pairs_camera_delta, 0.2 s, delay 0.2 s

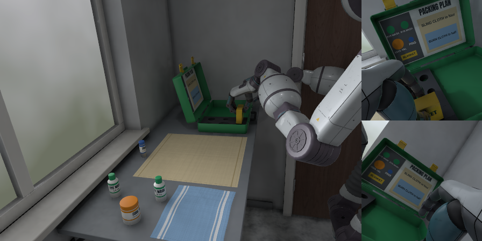R 388 -145 1502, -49 69 53, -78 -62 9, 55, tips 21 20 153, 30 96 155, 6 96 154. L 294 -56 1328, 12 79 60, 95 8 -30, 21, tips 21 -36 153, 29 -78 155, 6 -78 154. Base. Camera 560, -9 -93 -36

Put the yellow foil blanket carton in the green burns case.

R: position x=+0 y=+0 z=+0 rotation rx=+0.0 ry=+0.0 rz=-0.1 grip=+1 thumb thumb_x=+0 thumb_y=+0 thumb_z=+0 index index_x=+0 index_y=+0 index_z=+0 middle middle_x=+0 middle_y=+0 middle_z=+0 | L: position x=+1 y=+9 z=+4 grip=-15 thumb thumb_x=+4 thumb_y=-34 thumb_z=-12 index index_x=+0 index_y=+24 index_z=-9 middle middle_x=+1 middle_y=+11 middle_z=-4
